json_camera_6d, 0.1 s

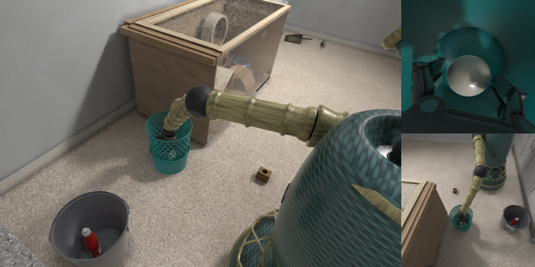R -185 131 1467, -7 74 67, 48 -56 67, 96. Camera 1161, 7 -74 -67
{"arm": {"position": [-0.185, 0.131, 1.467], "rotation": [-0.875, -0.366, 0.318, 0.480, -0.562, 0.674], "gripper": 0.096}}

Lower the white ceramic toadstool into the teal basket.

{"arm": {"position": [-0.184, 0.120, 1.456], "rotation": [-0.875, -0.366, 0.317, 0.479, -0.562, 0.674], "gripper": 0.096}}
